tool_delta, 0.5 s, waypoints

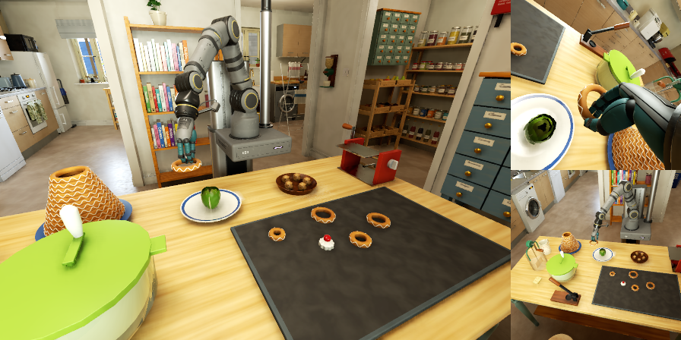R -190 242 620, 3 99 10, -14 10 -98, 9, tips 13 30 104, 17 50 105, 4 52 105. Base. Camera 433, 0 41 91, 100 1 0

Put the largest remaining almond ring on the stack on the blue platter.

R298553464499506563491t502515494i499490496m500495498 B500500500
